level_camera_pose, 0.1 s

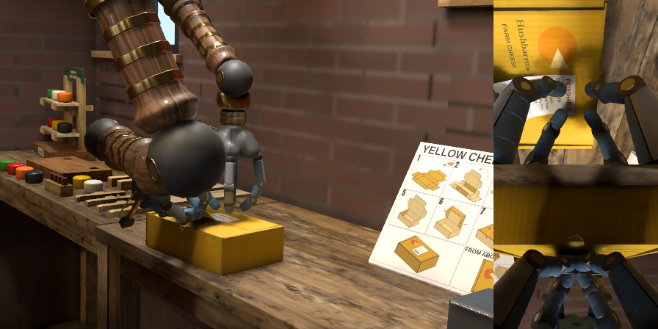R -97 343 1476, 59 59 55, -18 -57 80, 3, tips 0 -12 175, 11 0 176, 0 11 177, -10 0 177. L -25 341 1546, 0 100 0, 4 0 100, 43, tips 0 32 179, 32 0 179, 0 -31 179, -32 0 179. Base. Camera 452, 1 16 99, 100 -4 0
R476586619559559555482443580003t500500500i500500500m500500500r500500500 L494585636500600500504500600043t500500500i500500500m500500500r500500500 B500500500

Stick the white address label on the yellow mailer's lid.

R476586619559559556482443580000t500505497i492503495m500488493r511500493 L494585636500600500504500600044t500500499
